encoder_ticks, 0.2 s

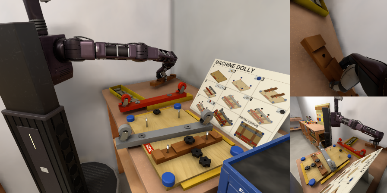R joints 77 55 -99 33 144 -66 -113, 552 -454 43, 25 -11 -96, 37 93 -1, 37, tips 13 14 104, 17 64 105, 3 63 105, -10 63 102, -23 60 92. Torso joints 648. Base. Camera -581 -724 435, 86 31 -41, 32 -95 -7
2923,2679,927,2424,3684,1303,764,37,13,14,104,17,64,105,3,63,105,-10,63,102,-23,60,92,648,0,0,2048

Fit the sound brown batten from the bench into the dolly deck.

2942,2697,922,2461,3671,1309,786,22,13,37,99,17,51,102,3,57,103,-10,59,101,-23,60,92,648,0,0,2048
